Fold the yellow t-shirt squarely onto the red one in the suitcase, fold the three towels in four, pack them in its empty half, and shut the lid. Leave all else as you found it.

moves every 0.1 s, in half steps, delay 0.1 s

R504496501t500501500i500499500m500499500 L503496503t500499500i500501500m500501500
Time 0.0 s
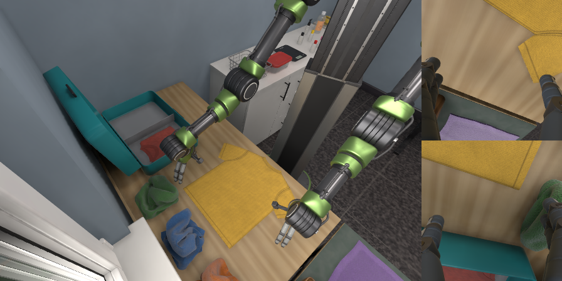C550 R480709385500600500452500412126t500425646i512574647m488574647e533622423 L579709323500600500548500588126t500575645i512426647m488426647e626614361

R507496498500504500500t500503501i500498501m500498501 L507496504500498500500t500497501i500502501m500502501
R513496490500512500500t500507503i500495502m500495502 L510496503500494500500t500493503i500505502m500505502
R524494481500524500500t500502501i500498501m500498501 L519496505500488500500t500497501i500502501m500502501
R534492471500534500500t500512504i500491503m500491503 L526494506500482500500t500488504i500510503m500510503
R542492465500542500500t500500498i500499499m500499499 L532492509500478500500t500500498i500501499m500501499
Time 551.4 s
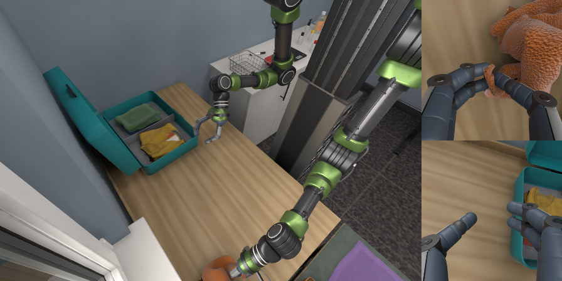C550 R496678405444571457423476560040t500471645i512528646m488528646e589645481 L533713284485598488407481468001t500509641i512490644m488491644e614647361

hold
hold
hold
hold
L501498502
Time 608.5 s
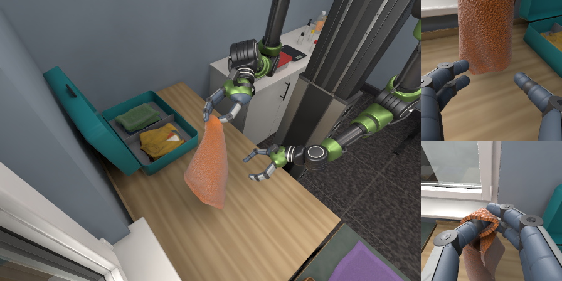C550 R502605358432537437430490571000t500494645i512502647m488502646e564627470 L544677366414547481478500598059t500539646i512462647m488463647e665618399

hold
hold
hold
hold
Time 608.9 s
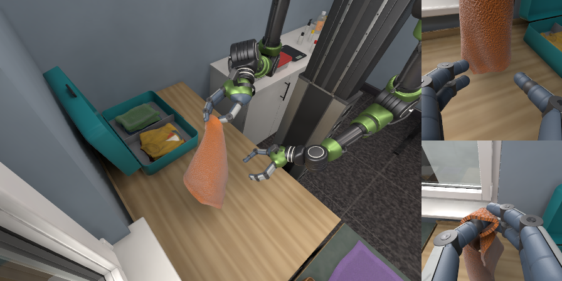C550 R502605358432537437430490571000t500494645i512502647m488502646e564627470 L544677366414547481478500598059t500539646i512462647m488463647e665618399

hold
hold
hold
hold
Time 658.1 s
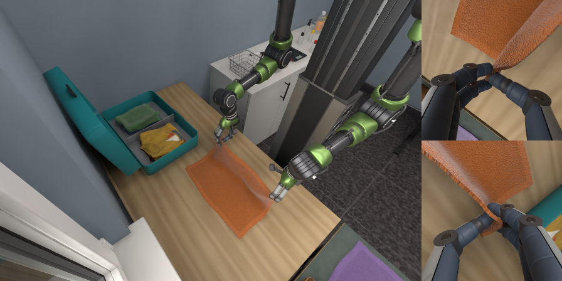C550 R516700415470593477409466478000t500495644i512503648m488502646e578624481 L568700346470593478546535582000t500504642i512493644m488495645e647624390

R457504467504502493500 L452504463504502493500
R457508467504502493500 L452508463504502493500
R457514469505502491500 L452512463505500491500
R459518469507502491500 L454518464507500491500
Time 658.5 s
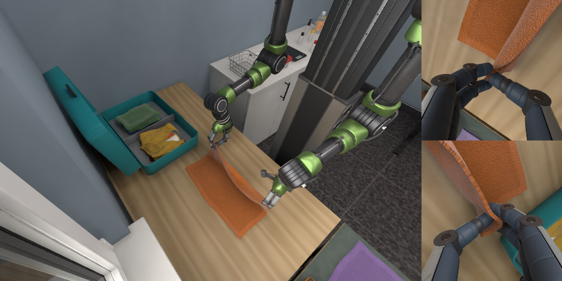C550 R509701410474594480407470479000t500495644i512503648m488502646e570626473 L560701340474594480549531582000t500504642i512493644m488495645e637626384

R458522471507502490500 L456522466507502491500
R460524472507502491500 L456524466507502491500
R460526472507502490500 L457526467507502490500
R464530475507502490500 L459530468507502490500
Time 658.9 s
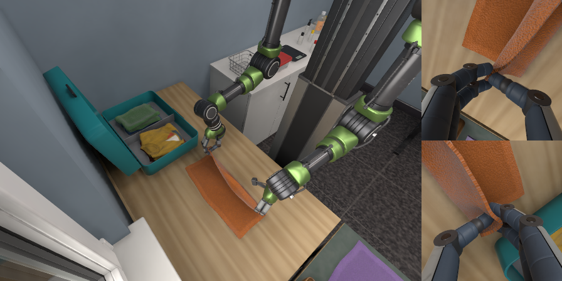C550 R502705405479596484405476478000t500495644i512503648m488502646e561627465 L553705335479596484551525582000t500504642i512493644m488495645e626627376

R465532475507502490500 L461534470507502490500
R467536478508502488500 L463536471508502488500
R467540478510502488500 L464538473510502488500
R468542480510502488500 L466540474510502488500
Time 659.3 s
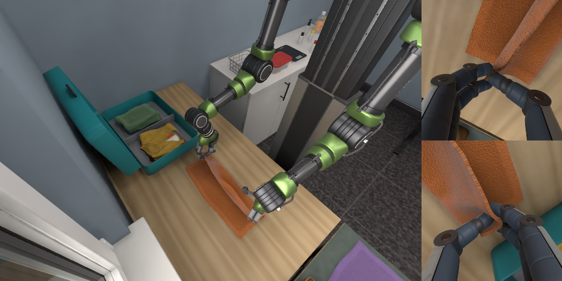C550 R497711401485598488404483478000t500495644i512503648m488502646e551626457 L547711330485598488553518583000t500504642i512493644m488495645e613625368

R468544480510502488500 L468544474510502488500
R472544482510502488500 L470544475510502488500
R475542485510502486500 L473542478510502488500
R481540486508502488500 L478540483508502488500
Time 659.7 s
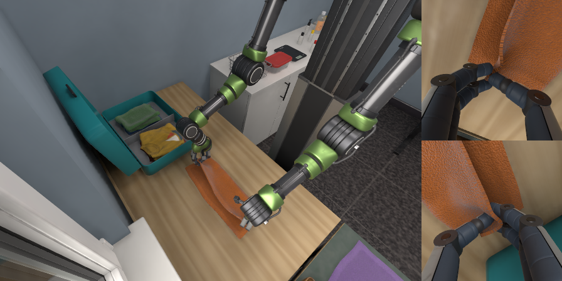C550 R492718398492599494403491479000t500495644i512503648m488502646e539622447 L542718326491599494555510583000t500504642i512493644m488495645e599619358

R486534490507502491500 L485534487507500490500
R493522494504500495500
hold
hold
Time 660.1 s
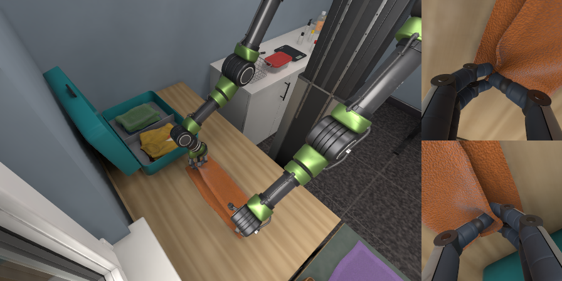C550 R490723397496600497402495479000t500495644i512503648m488502646e530617440 L539723324496600497555505583000t500504642i512493644m488495645e588612350

R503498503
hold
hold
hold
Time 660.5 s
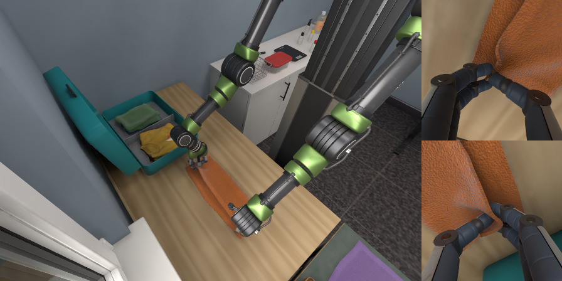C550 R490723397496600496402495479000t500495644i512503648m488502646e530617440 L540723324496600497555505583000t500504642i512493644m488495645e587612350

R496498499499500502500 L498500499498500501500
R495498496496500505500 L495500496496500505500
R490498491493500509500 L491500493493500509500
R487498488490500512500 L488498490490500512500
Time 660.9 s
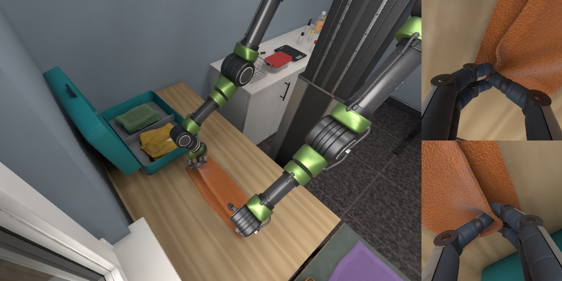C550 R489723396494600495403493479000t500495644i512503648m488502646e531618441 L539723323494600496555507583000t500504642i512493644m488495645e588612350

R483498487490500514500 L487498488489498516500
R481500486490500514500 L485498487489498516500
R483500487490500514500 L486498490490498514500
R486500490493500510500 L488498492491500510500
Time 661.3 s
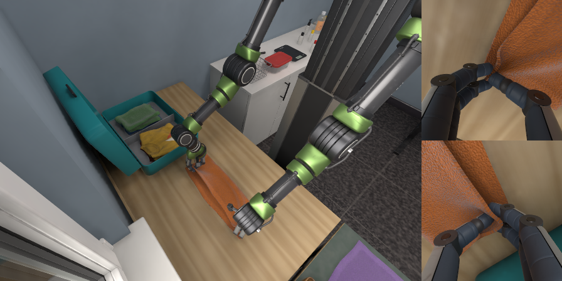C550 R486723394487599490403485479000t500495644i512503648m488502646e532618442 L536723321486599490553516583000t500504642i512493644m488495645e592615353

R491498493494500507500 L495498496494500507500
R497498497
hold
hold
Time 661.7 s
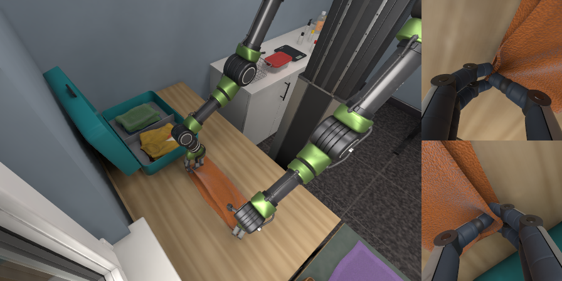C550 R484723393484598487404482479000t500495644i512503648m488502646e533619442 L535723321484598487553520583000t500504642i512493644m488495645e594616354

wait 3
R503498503
L503498503
hold
hold
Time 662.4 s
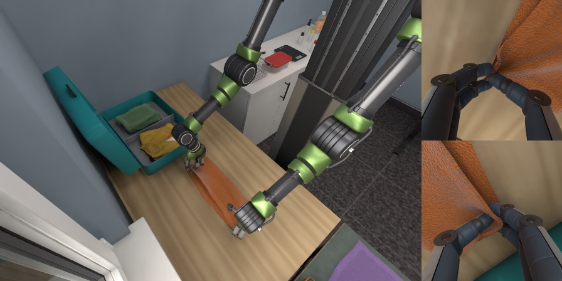C550 R485723393484598487404482479000t500495644i512503648m488502646e533619443 L535723321484598487553520583000t500504642i512493644m488495645e594616354

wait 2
Rt500527483i500476485m500478487 Lt500479487i500517491m500518490
Rt500511493i500492493m500494495 Lt500494496i500505497m500505496
Rt500490500i500511498m500512499 Lt500512502i500491501m500490501
Rt500483502i500517499m500518501 Lt500518504i500486503m500484502
Rt500479503i500519500m500521501 Lt500521504i500485502m500483502
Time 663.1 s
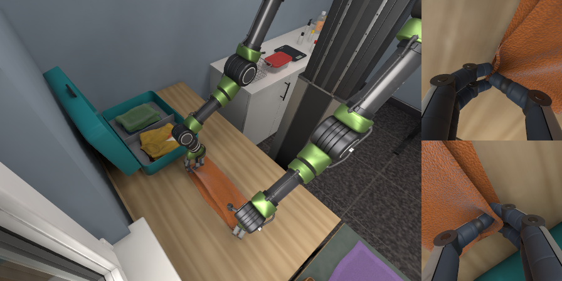C550 R485723393484598487404482479000t500493643i512508646m488506645e533619443 L535723321484598487553520583000t500507642i512490644m488491645e594616354

Ri500514500m500515501 Lt500513503i500490502m500489502
Rt500495500i500506500m500506500 Lt500504500i500496500m500496500
Ri500501500m500500501
Rt500502500 L500498500t500499500i500501500m500501500
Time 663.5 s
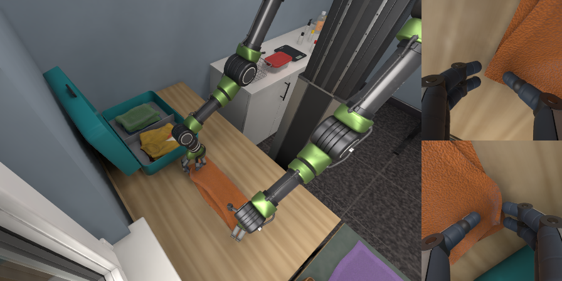C550 R485723393484598487404482480029t500476645i512522646m488523646e533619443 L535723321484598487553520583027t500523645i512478646m488478647e594616354

R500496500499498502500m500498500 L498498499499500502500
R498496499i500499500 L499496498
R497496497499500504500 L497496497
R495496496 L497496497497500503500
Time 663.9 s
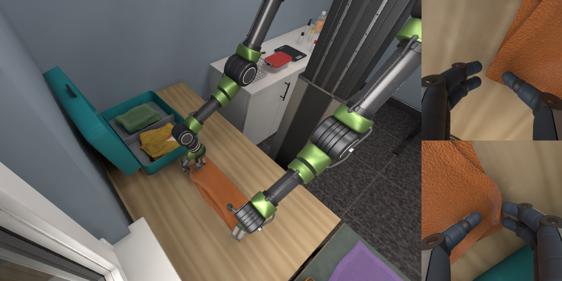C550 R484723393483598487404481479026t500478646i512521646m488521647e534619443 L535723320483598487553520583026t500523646i512479647m488479647e594616354

R495496496497500503500 L497496497
R495496496497500503500 L497498497497500503500
R497498497 L497498497
R495496496497500503500 L495496496497500503500
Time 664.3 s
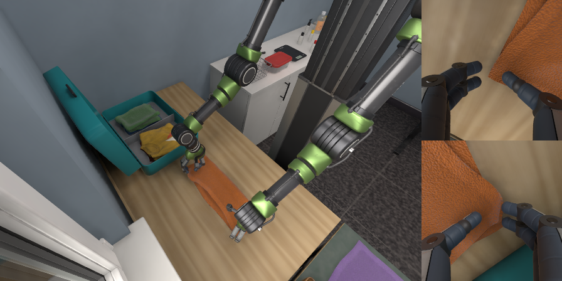C550 R483723392482597486404479479026t500478646i512521646m488521647e534619443 L534723320481597486553522582026t500523646i512479647m488479647e594616354

R491494493496500505500 L492494491496500505500
R486490492496500507500 L489490488496500507500
R482488491493500509500 L485488485493500509500
R481484488493500510500 L484482483493500510500
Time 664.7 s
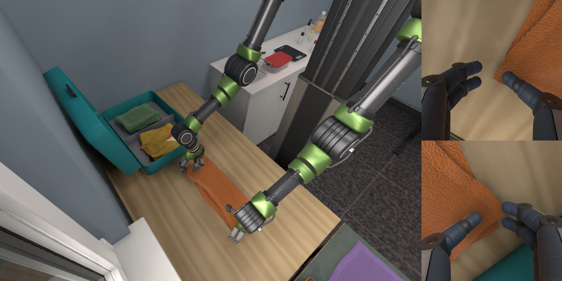C550 R481722390479596484405476480026t500478646i512521646m488521647e534619443 L532722318478596484552525582026t500523646i512479647m488479647e594617354

R479480488491500510500 L484478483491500510500
R481474488491500510500 L486474483493500510500
R483472493493500509500 L487472486493500510500
R489468495493500509500 L493470490493500509500
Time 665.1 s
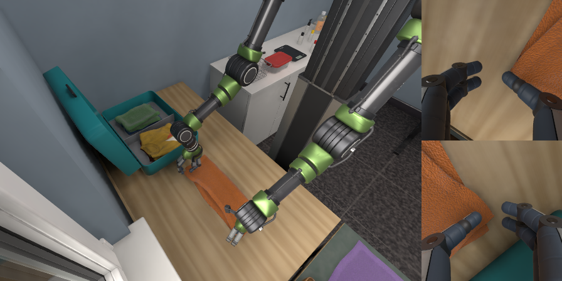C550 R478718388474594479407470481026t500478646i512521646m488521647e536620445 L529718315473594480550531581026t500523646i512479647m488479647e597618356

R494466498493500509500 L495466494494500507500
R498464499 L501464498494500507500
R503466503496500507500 L503464503494500507500
R503466503496500505500 L505466504
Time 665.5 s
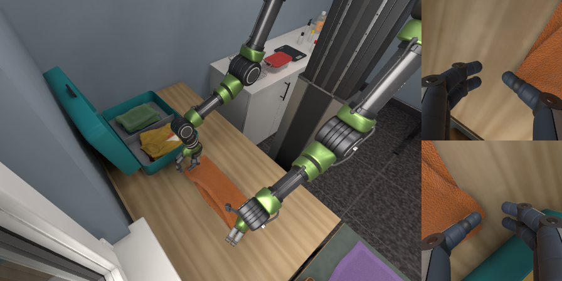C550 R476713388470593477408466482026t500478646i512521646m488521647e539622448 L528713314470592477549536579026t500523646i512479647m488479647e601620359

R505470504496500505500 L505470504496500505500
R503476503 L503476503
R503486503
hold
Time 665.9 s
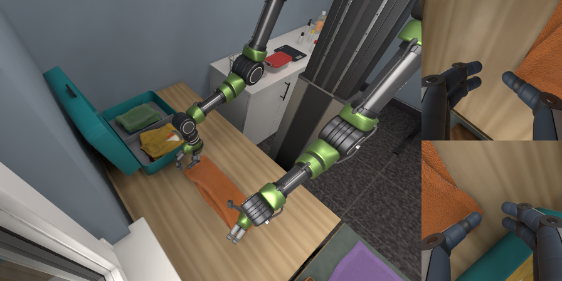C550 R477709388468592475409464483026t500478646i512521646m488521647e542623450 L529709314468591475548538579026t500523646i512479647m488479647e605622361

hold
hold
R514492496499506498500t500499500i500501500m500501500 L516486496
R526486489500514494500t500497500i500503500m500503500 L531474492498498501500i500499500m500499500
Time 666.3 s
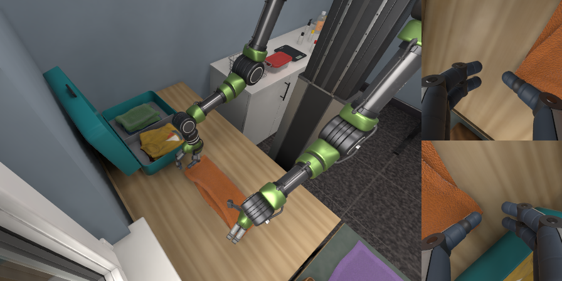C550 R477709388468592475408464483026t500478646i512521646m488521647e543623451 L529709314468591475548538579026t500523646i512479647m488479647e605622361

R541478481499526487500 L549462487495496503500
R549474475499534483500t500496500i500504500m500504500 L560454486493496502500t500501500
R556470472497540480500t500498500 L570448483493496502500i500499500
R559470469498542479500t500497500i500503500m500504500 L574444482491496502500i500499500m500499500
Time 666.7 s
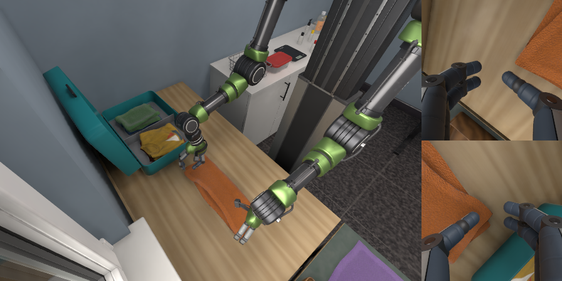C550 R484705385472594480404471498034t500474646i512525646m488524647e545624451 L537702312467590472546541579028t500523646i512478647m488478647e613625366

R561470468498542479500 L574442480491494502500t500501500
R559470467498542477500t500497500i500503500m500503500 L574444482491494504500
R561474470498542479500 L571448483491496504500
R560478472499544481500t500497500i500503500m500503500 L567454486491498504500
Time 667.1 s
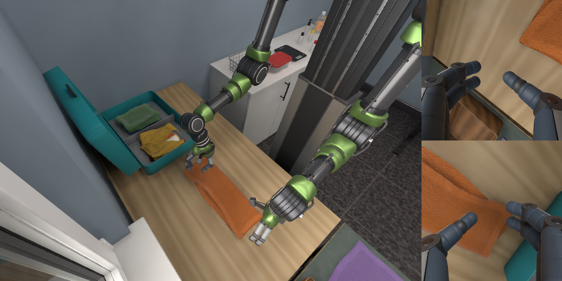C550 R493701379479597485404482521040t500471646i512528646m488528647e548624452 L549693309466588467543545578029t500524646i512477647m488477647e622626372

R560482473501546484500m500502500 L562458489491498504500
R559484475500546485500t500498500i500502500m500502500 L559462490489500503500
R559486477500546485500 L558466494489500503500
R560488478500546485500t500498500i500502500m500502500 L556468493489500503500
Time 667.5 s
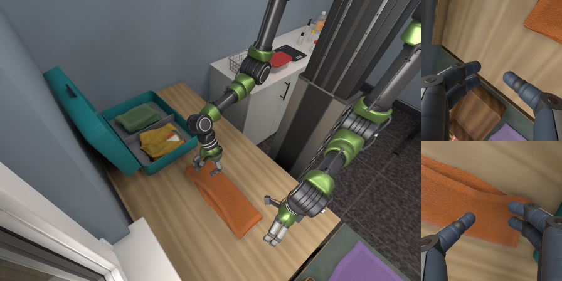C550 R503698375484598490411490545044t500469646i512530646m488530647e551625453 L558687306465586463542550575029t500524646i512477647m488477647e629627378

R559490477503546484500 L554468493489500503500
R559490477503546484500t500498500i500502500m500502500 L554468493489502503500
R556492479503546484500m500502500 L552470494489502503500
R554492480502544486500t500498500i500502500m500502500 L550472494489502503500
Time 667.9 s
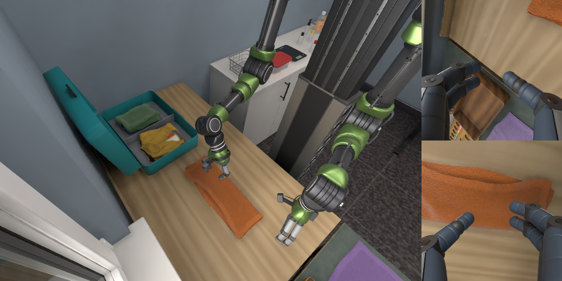C550 R512697372491599495425496566048t500467646i512532646m488532647e554626455 L567682305463583458542555572029t500524646i512477647m488477647e633627384

R547490482501538488500t500499500 L545476496491500504500
R540492484500530492500 L538480496493500502500
R527494491500520494500 L525486499
L515492500
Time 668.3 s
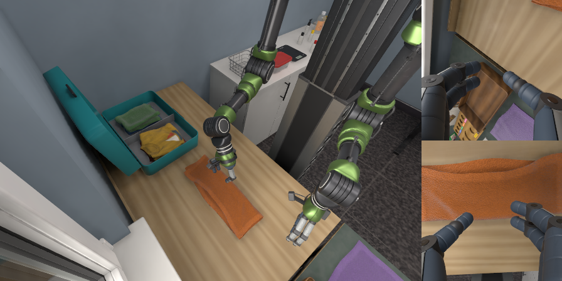C550 R519696369495600497438500578050t500466646i512533646m488533647e556626456 L573679304461580455541559570029t500524646i512477647m488477647e636626388

hold
L502498501
hold
hold
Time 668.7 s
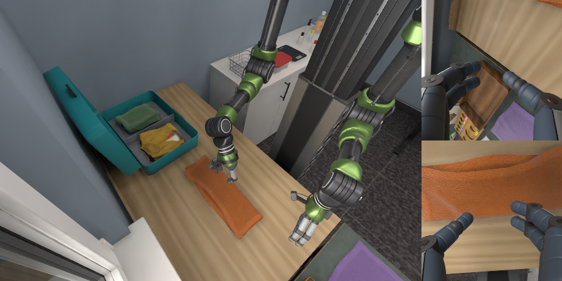C550 R520696369496600497439500580050t500466646i512533646m488533647e556626457 L573679304462580455541559569029t500524646i512477647m488477647e636626389

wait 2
R501508502e500508500 L501508502e502508501
R501522502e500524500 L501522502e502524501
R502542501e500542500 L501542502e502540501
R500558500e499552498 L501558502e500552500
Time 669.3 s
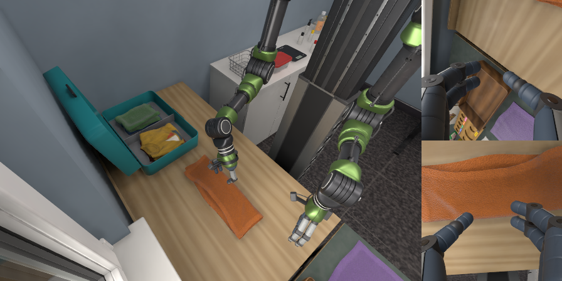C550 R520699369496600497439500580050t500466646i512533646m488533647e556629457 L574681304462580454541559569029t500524646i512477647m488477647e636629389

R500566500e499556498 L499566502e500556500
R499564502e499556498 L499564502e500556500
R501558502e500556500 L499556502e500556500
R501556502e500556500 L502554501e500556500
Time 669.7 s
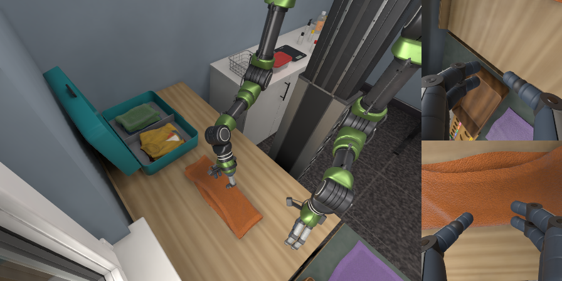C550 R519709368496600497439500580050t500466646i512533646m488533647e556638456 L573692304462580455541559569029t500524646i512477647m488477647e636638389

R501554502e500556500 L502554501e500556500
R501552502e500556500 L502552501e500556500
R501540502e501556502 L501540502e500556500
hold
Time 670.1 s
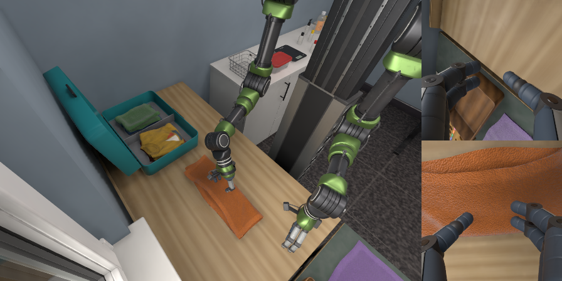C550 R520718369496600497439500580050t500466646i512533646m488533647e556646457 L573700304462580454541559569029t500524646i512477647m488477647e636646389

hold
hold
hold
R502508501
R502514501
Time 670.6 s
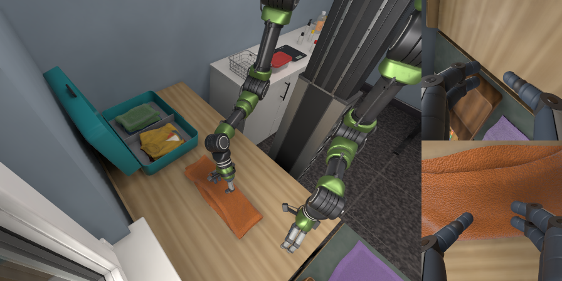C550 R520719369496600497439500580050t500466646i512533646m488533647e556649457 L574701304462580454541559569029t500524646i512477647m488477647e636649389

R502522501501500498500 L500500500
R502524501
R502528501503500497500
R504530501
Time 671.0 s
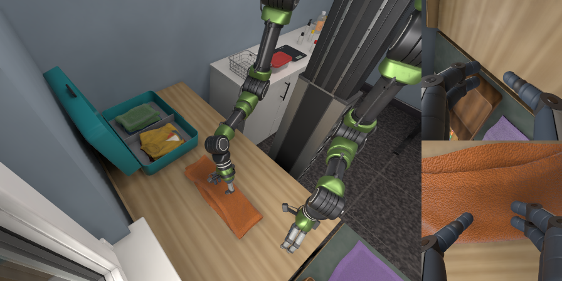C550 R520722369497600497439500580050t500466646i512533646m488533647e556649456 L573701304462580454541559569029t500524646i512477647m488477647e636649388

R504530501
R504530501
R501526502
R501522502
